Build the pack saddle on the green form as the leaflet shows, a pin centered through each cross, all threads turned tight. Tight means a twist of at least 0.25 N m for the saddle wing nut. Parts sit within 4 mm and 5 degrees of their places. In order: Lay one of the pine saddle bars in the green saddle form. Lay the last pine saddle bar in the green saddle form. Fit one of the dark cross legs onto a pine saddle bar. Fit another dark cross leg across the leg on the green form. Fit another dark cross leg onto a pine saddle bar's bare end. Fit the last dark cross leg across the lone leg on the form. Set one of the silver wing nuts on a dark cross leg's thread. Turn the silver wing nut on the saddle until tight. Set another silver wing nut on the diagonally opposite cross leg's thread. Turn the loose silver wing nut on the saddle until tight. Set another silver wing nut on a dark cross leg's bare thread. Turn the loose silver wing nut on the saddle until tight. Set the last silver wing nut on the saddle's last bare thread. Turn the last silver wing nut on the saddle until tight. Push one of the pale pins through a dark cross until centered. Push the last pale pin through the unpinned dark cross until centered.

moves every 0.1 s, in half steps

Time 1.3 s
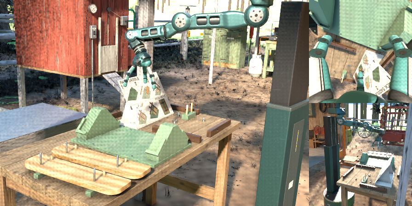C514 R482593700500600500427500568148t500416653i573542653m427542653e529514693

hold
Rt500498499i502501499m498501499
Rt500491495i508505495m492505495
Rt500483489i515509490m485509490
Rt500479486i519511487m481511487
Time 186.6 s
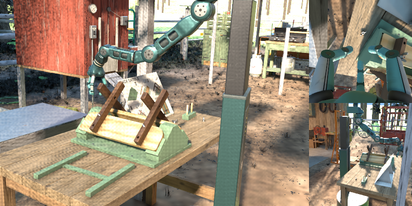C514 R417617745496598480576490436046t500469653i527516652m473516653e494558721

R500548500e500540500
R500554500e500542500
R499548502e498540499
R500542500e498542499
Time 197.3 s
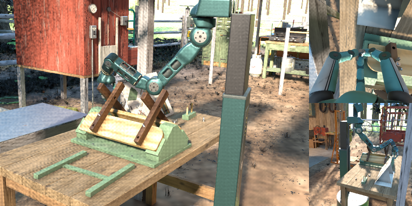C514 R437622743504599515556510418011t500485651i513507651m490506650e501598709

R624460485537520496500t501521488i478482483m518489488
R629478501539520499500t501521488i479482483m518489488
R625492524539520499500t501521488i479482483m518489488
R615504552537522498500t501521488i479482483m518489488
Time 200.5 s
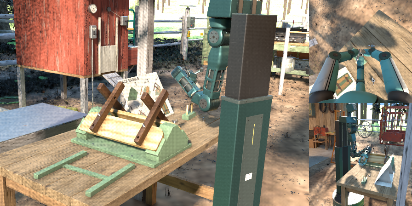C514 R569619788552575541478558421011t500485651i513507651m489506650e572615704

Rt501521487i479480482m516490490 B478502411
Rt501522487i479479482m516490490 B478502410
Rt501522487i479479482m516490490 B478502410
Rt501522487i479479482m516490490 B479502410
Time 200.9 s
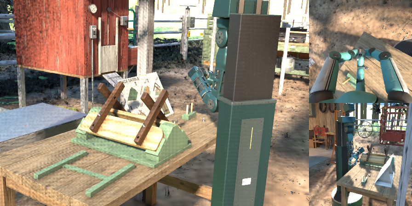C514 R602619781560575526459558430011t500485651i513507651m489506650e583615699

Rt501521487i480479482m516490490 B479502412
Rt501521487i480479482m515490490 B480502414
Rt501521487i480479482m515490490 B480502415
Rt502522487i479479482m515490490 B481502419
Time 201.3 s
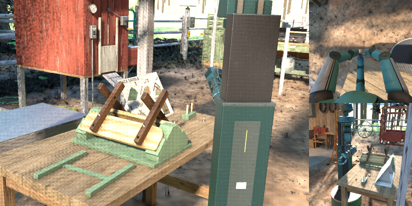C514 R630619767565575511443558442011t500485651i513507651m489506650e592615693

Rt502522487i479479481m515490490 B481502422
Rt502522487i479479482m515490490 B482502426
Rt502521487i480479482m515490490 B483502430
Rt502521487i480479482m515490490 B484502435
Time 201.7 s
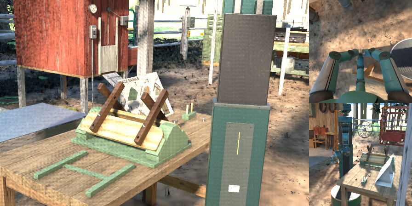C514 R652619749566575496432558456011t500485651i513507651m489506650e598615685

Rt502521487i480479482m515490490 B486501440
Rt502522487i479478482m515490491 B487501446
Rt502522486i479478481m515490490 B488501451
Rt502522487i480478482m515490491 B490501456
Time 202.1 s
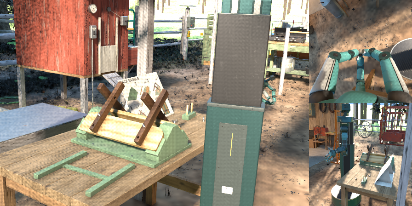C514 R665619734564575486425558467011t500485651i513507651m489506651e602615678

Rt502519489i483480485m512492493 B492501463
R497500501t502515492i487483489m507494496 B493501470
Rt502515492i487483489m507494496 B494501476
Rt502517491i485482488m507494496 B496501483
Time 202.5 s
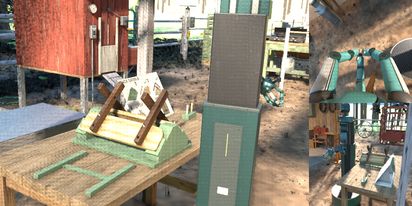C514 R671619725563575481423558473012t500485651i513507651m489506651e603615675

R499500502t502518491i486483488m507494496 B498501490
Rt502517490i486483488m507494495 B498501497
Rt502517490i486483488m507494495 B495501501
Rt502517491i486483489m507494496 B488501504
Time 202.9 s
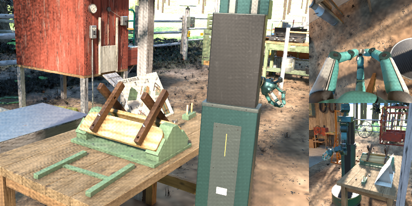C514 R672619722563575479422558475012t500485651i513507651m489507651e603615673

Rt502517491i486483489m507494496 B479501507
Rt502518490i485483488m508493495 B471500512
Rt502518490i485483488m508493495 B464500518
Rt502518490i486483488m508493495 B457499521
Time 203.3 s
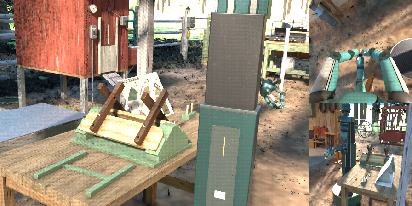C514 R667619713563575480423558474012t500485651i513507651m489507651e598615664

Rt502518490i486483488m508493496 B451499522
Rt502518490i486483488m508493496 B445499523
Rt502518490i486483488m507493496 B440498523
Rt502517490i486483488m507493495 B436498525
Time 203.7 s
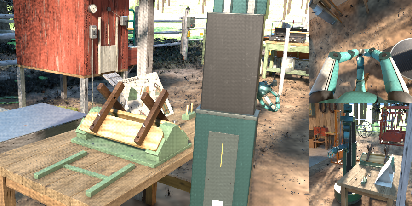C514 R655619697564575483424558471012t500485651i513507651m489507651e589615644

Rt502517490i486483488m507493495 B432497526
Rt502517491i486483489m507494496 B428497525
Rt502517491i486483489m507493496 B426497525
Rt502518490i486483488m508493495 B424497523
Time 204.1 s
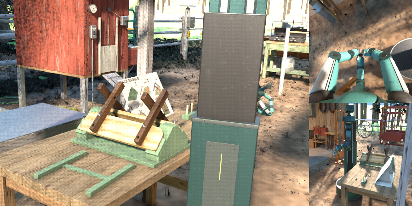C514 R639619675565575487426558466012t500485651i513507651m489507651e577615618

Rt502518490i486483488m508493495 B423497523
Rt502517490i486483488m507493495 B423497522
R500500500t502517490i486483488m507493495 B423497521
Rt502517490i486483488m507493495 B424497521
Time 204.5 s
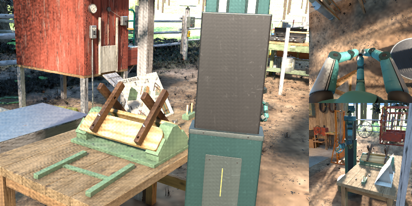C514 R625619649566575492429558461012t500485651i513507651m489506651e567615588

Rt502518490i486483488m508493495 B427498519
Rt502518490i485482488m508493495 B430498518
Rt502519490i485482487m509492495 B433498518
Rt502519490i485482487m508492495 B437498518
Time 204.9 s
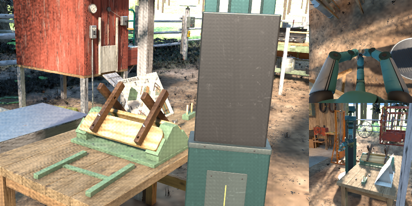C514 R614619624566575496431558456012t500485651i513507651m489506651e560615559

Rt502519489i485482487m508493495 B443498515
Rt502518490i485482488m508493495 B448499513
Rt502518490i486483488m508493495 B454499511
Rt502518490i486483488m508493495 B460499510
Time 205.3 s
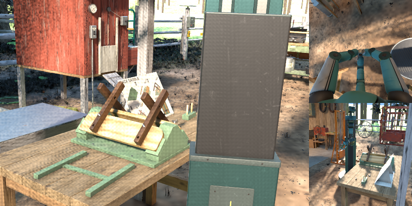C514 R606619604566575499433558454012t500485651i513507651m489506651e555615538

Rt502518490i486483488m507493495 B468499509
Rt502518490i486483488m507493495 B476499506
Rt502518490i486483488m507493495 B483499504
Rt502518490i486483488m507493495 B490499503
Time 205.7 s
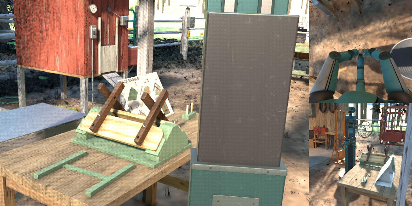C514 R603619594566575500434558452012t500485651i513507651m489507651e553615527

Rt502518490i486483488m507493495 B497499503
Rt502518490i486483488m508493496 B501499508
Rt502518490i486483488m508493496 B504499519
Rt502518490i485482488m508492496 B506500531
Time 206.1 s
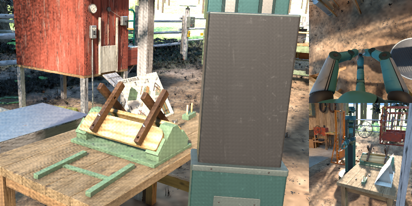C514 R602619595566575501435558451012t500485651i513507651m489507651e553615527

Rt502518490i486483488m508492495 B508500542
Rt502518490i486483488m507492495 B510500551
R497500501t502517490i486483489m507493495 B512500558
Rt502517490i487484489m507493495 B513500565
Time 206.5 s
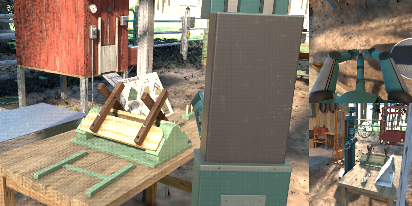C514 R589619605565575510442558443012t500485651i513507651m489506651e549615531

Rt502517490i487484489m507493495 B514500573
Rt502517490i487484489m507493495 B516501579
Rt502518490i486483488m508492495 B518501584
Rt502518490i485483488m508492495 B518501588
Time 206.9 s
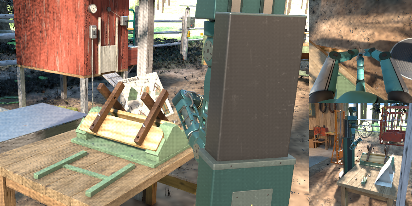C514 R565619616562575523454558432012t500485651i513507651m489506651e542615536

R497500501t502519490i485482488m508492495 B518501591
Rt502519490i485482488m508492495 B519501593
R499500497500498500500t502519490i485482488m508492495 B519501593
R500500500t502518489i485483488m508492495 B519501592
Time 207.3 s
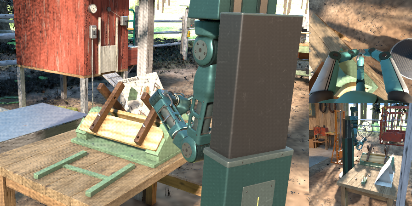C514 R535619623555575537472558423012t500485651i513507651m489506651e532615539

Rt502518489i486483488m507492495 B518501589
Rt502518490i486483489m507492496 B517501583
Rt502518490i486483488m507492495 B516501579
Rt502518490i485483488m508492495 B515501572
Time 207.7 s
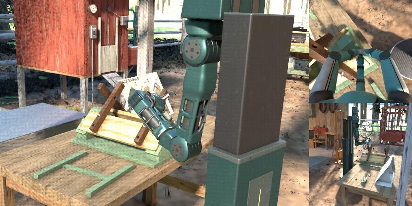C514 R507619623545575549491558419012t500485651i513507651m489507651e523615541

Rt502518490i485483488m508492495 B513501565
Rt502518490i485483488m508492495 B511501556
R503500499t502518490i485483488m508492495 B510501546
Rt502518490i485483488m508492495 B508501536
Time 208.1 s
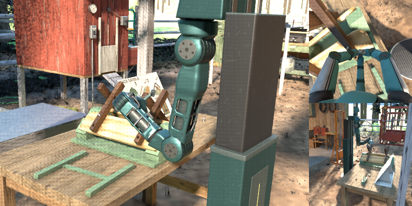C514 R487619619536575555504558419012t500485651i513507651m489506651e516615540

Rt502518490i485483488m508492495 B506500525
R501498503500502500500t502518490i486483488m508492495 B503500514
R504498501t502518490i486483488m508492495
Rt502518490i486483488m508492495
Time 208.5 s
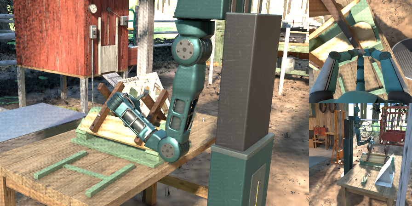C514 R481619617534575557508558419012t500485651i513507651m489506651e514615540

Rt502518490i485483488m508492495
R500500500t502518490i485483488m508492495
Rt502518490i485483488m508492495
Rt502518490i486483488m508492495
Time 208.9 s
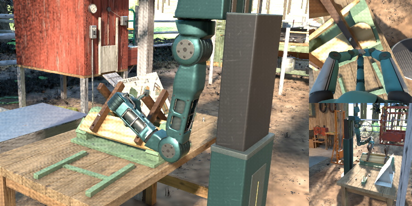C514 R482619617534575557507558419012t500485651i513507651m489506651e514615540

Rt502518490i486483488m508492495
Rt502518490i486483488m508492495
Rt502518490i486483488m508492495
Rt502518490i485483488m508492495
R499500502t502518490i485483488m508492495
R494502523503504497500t502518490i486483488m508492495
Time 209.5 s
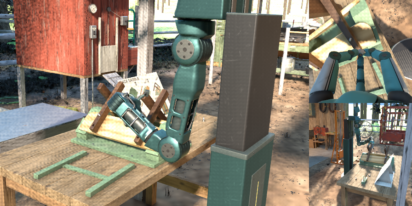C514 R482619618534575557507558419012t500485651i513507651m489506651e514615540

R486504550506506494500t502518490i486483488m508492495
R488512564506508494500t502518490i486483488m508491495
R498520559504506495500t502519489i484482487m509491494
R504518537t502522488i482481485m512489492
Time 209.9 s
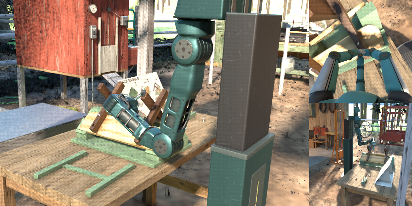C514 R480621628540572557506560420012t500485651i513507651m489506651e508614545

R503508516t502524485i479479482m515488489
Rt502523486i479479482m514488490
Rt502515492i487484489m507492495
Rt502515492i488484490m507492495
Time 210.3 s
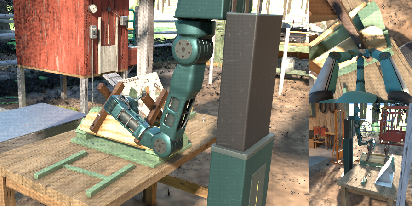C514 R481622630540571558506561421011t500485651i513507651m489506650e508614546

R505498504497496503500t502518490i486483489m507492496
R513496507494488506500t502518490i486483488m507492495
R520496509492484510500t502518490i486483488m507492495
R522496510492482512500t502518490i486483489m507491495
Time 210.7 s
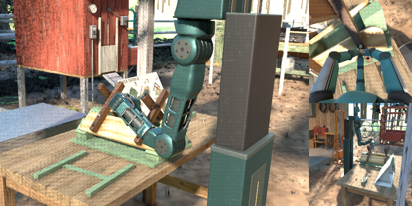C514 R482622632533575557509558419012t500485651i513507651m489506651e511615545

R516502510492486510500t502518490i486483489m507491495
R507508509495492507500t502518490i486483489m507491495
R500512506t502518490i486483489m507491495
R499512504500498500500t502518490i486483489m507491495
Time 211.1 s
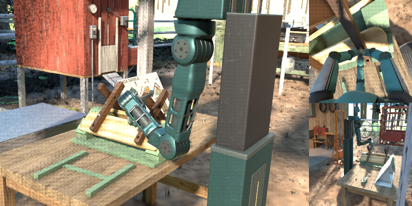C514 R484623634525579556511555418012t500485651i513507651m489506651e514615544

R499508502t502518490i486483489m507491495
R499508502t502518490i486483489m507491495
Rt502518490i486483489m507491495
R499504502t502518490i486483489m507491495
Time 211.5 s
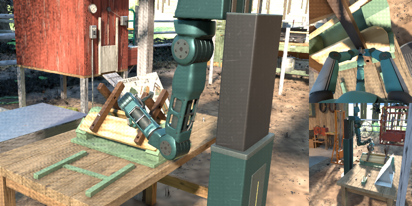C514 R484625634525578557512555418012t500485651i513507651m489506651e514615544

Rt502518490i486483489m507491495
R504502501t502518490i486483489m507491495
R504500501t502520488i483482486m510490493
R503500503t502520489i484482487m509490494
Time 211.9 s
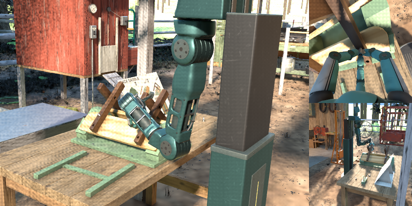C514 R484625634525578557512555418012t500485651i513507651m489506651e515615543

Rt502518490i486483489m507491495
R499500504t502518490i486483489m507491495
R499502502t502518490i486483489m507491495
R501504503t502518490i486483489m507491495
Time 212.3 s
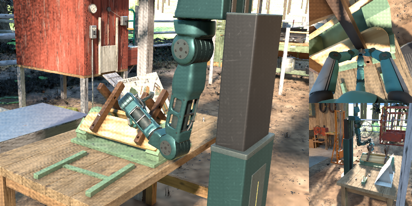C514 R484625635525578557512555418012t500485651i513507651m489506651e514615544

R503506503t502518490i486483489m507491495
R503506503t502518490i486483489m507491495
R503502503504510508500t502518490i486483489m507491495
R500500500511520517500t502519489i485483488m508491494
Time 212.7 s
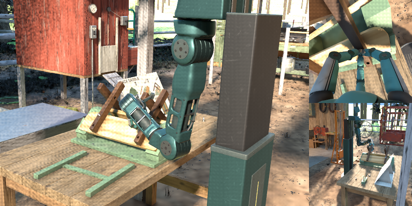C514 R485626635525579557509556418012t500485651i513507651m489506651e515615544

R500500500515526522500t502519489i485483488m508491494
R500500500515526522500t502518490i486484489m507491495
R500500500512520515500t502518490i486483489m507491495
R500500500506510506500t502518490i486483489m507491495
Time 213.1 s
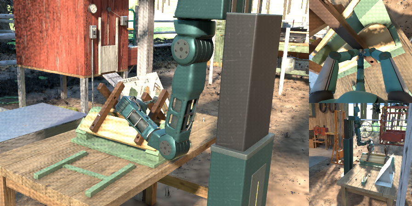C514 R485626635524576560488564424012t500485651i513507651m489506651e514615544

Rt502518490i486483489m507491495
Rt502518490i486483489m507491495
Rt501515492i487486491m506493496
Rt501507497i495494497m502497499
Rt500499500i501500500m499500500
Rt500499500
Rt500499500i501501500m498501500
Rt500499500i502501500m498501500
Rt500496500i504502500m495503500
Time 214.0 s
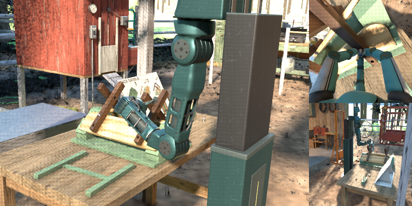C514 R485626635524576560486564425016t500483652i515508651m487507651e514615544

Rt500488500i511506501m487507501
Rt500487500i515508501m487508501
Ri511506501
Ri504502500
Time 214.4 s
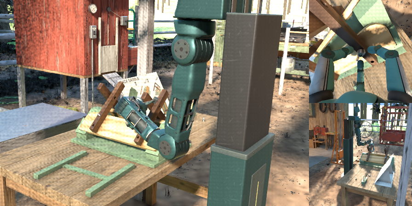C514 R485626635524576560486564425044t500470652i527516652m475515652e514615544

hold
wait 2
R498498499
R498494495
R494490492
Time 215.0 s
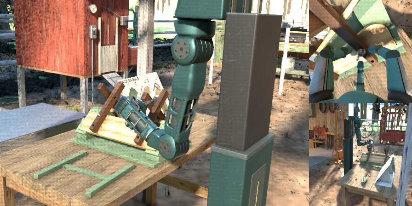C514 R485626635524576560486564425046t500469652i527516652m473516652e513615544

R491486488
R490484488
R487478502500506494500
R484474522501512485500
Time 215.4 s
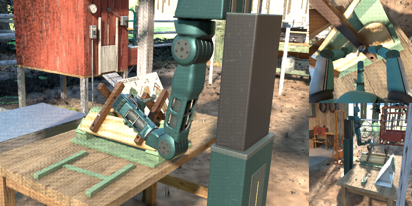C514 R483622633526575560486565425046t500469652i527516652m473516652e511615545

R482472532502514482500
R484478528502514482500
R493494525500506487500
R506518524497496490500
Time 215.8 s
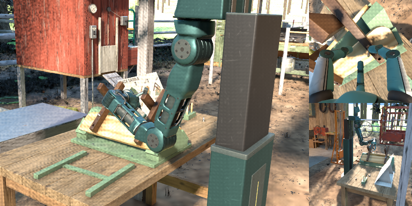C514 R480618638539571558487567427047t500469652i528516652m473516652e502612552

R515530505494492492500
R511530481494490492500
R498530470496490494500
R482532472496490494500i502501501
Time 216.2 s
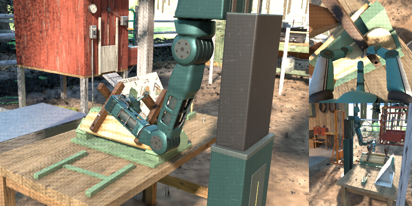C514 R482623638540571558495565424045t500469652i525514651m473516652e506613549

R469528487494490494500i503502501
R461520501494490492500i501501501
R466500501494492494500
R474482489496492494500i497498500
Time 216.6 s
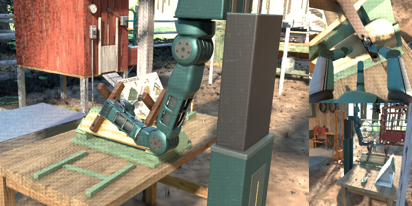C514 R477628636540571558504562422049t500469652i531518653m473516652e504613549

R488464504496490494500i495497499
R499454532496490492500i494496498
R510474544496494494500i497498499
R515504535i499500500
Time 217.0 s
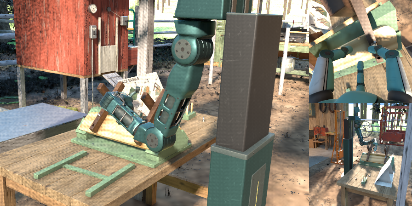C514 R475621639540570558512559420046t500469652i527516653m473516652e502611552

R525516513
R532506492
R534504476
R529514468i505503501
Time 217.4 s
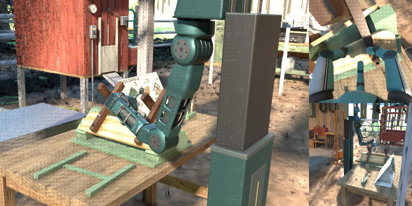C514 R480622640540571558513559420042t500469652i522513651m473516652e506613550

R510526467i507504501
R489536471i509505502
R471530485
R461520501
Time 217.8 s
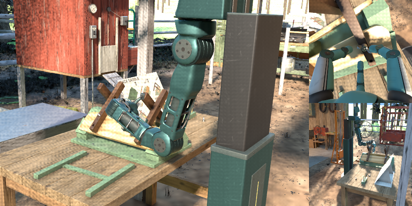C514 R479627635540571558513559420049t500469652i531518653m473516652e508614547

R466500501
R476480491i496498499
R489460507i494497499
R499450533i493496499
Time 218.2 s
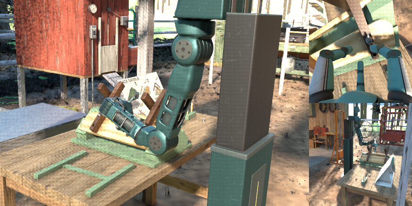C514 R474625635540571558513559420049t500469652i530518653m473516652e504612549

R510472544
R517504536i498499500
R527516514
R534506493
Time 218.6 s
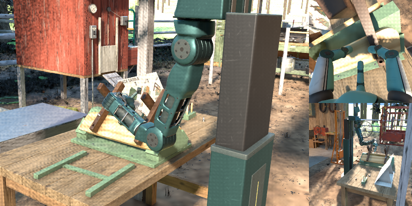C514 R477623642540571558512558420045t500469652i525514652m473516652e503612553

R534504476i502501500
R529514468i505503501
R510526467i507504502
R489536471i509505503
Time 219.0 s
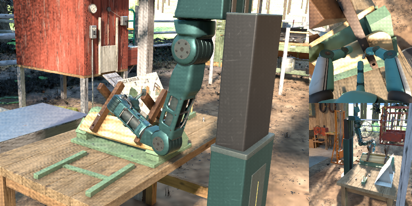C514 R482624638540571558513559420043t500469652i523514651m473516652e508613548

R472532484i507504502
R460520499i504502501
R464500500i500500499
R476480491i497498499
